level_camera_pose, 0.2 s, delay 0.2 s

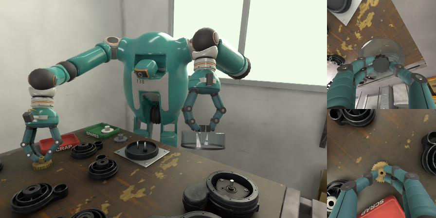R -366 296 518, 5 94 -33, -99 0 -15, 8, tips 0 -15 145, 12 12 146, -12 10 146. L 109 178 482, -3 94 -35, 98 9 15, 29, tips 0 24 145, 12 -23 146, -12 -22 146. Base. Camera 325, 0 27 96, 100 -1 0
R409574379505594467401500485008t500500500i500500500m500500500 L527545371497594465598509515029t500500500i500500500m500500500 B500500500

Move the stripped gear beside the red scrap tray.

R409574379505594467401500487006i500499499m500500499 L527545371497594465598509515015t500473489i500522492m500519494
